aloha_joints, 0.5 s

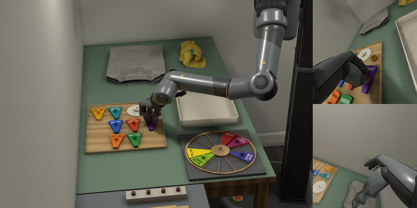R joints 107 33 -67 71 -106 88 -120, 588 91 488, 0 0 -100, 100 0 0, 96, tips 17 -13 122, 29 106 123, 6 107 125, -18 107 121. L joints -4 46 -10 102 68 -53 -36, 506 332 33, 5 -5 -100, -75 66 -7, 7, tips 17 -36 124, 25 -59 125, 6 -60 124, -13 -40 67. Torso joints 717. Base. Camera 129 2055 1189, 17 -83 -52, -98 -18 -3
[-0.065, 0.811, -0.166, 1.777, 1.179, -0.917, -0.624, 0.08, 0.017, -0.036, 0.124, 0.025, -0.059, 0.125, 0.006, -0.060, 0.124, -0.013, -0.040, 0.067, 1.876, 0.577, -1.173, 1.235, -1.845, 1.535, -2.093, 1.00, 0.017, -0.013, 0.122, 0.029, 0.106, 0.123, 0.006, 0.107, 0.125, -0.018, 0.107, 0.121, 0.717, 0.000, 0.000, 0.000]

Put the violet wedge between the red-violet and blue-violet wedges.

[-0.112, 0.882, -0.093, 1.885, 1.262, -0.988, -0.637, 0.00, 0.018, -0.046, 0.121, 0.024, -0.051, 0.123, 0.006, -0.054, 0.122, -0.013, -0.040, 0.064, 1.877, 0.578, -1.173, 1.238, -1.845, 1.537, -2.091, 1.00, 0.017, -0.013, 0.122, 0.029, 0.106, 0.124, 0.006, 0.107, 0.125, -0.018, 0.107, 0.121, 0.717, 0.000, 0.000, 0.000]
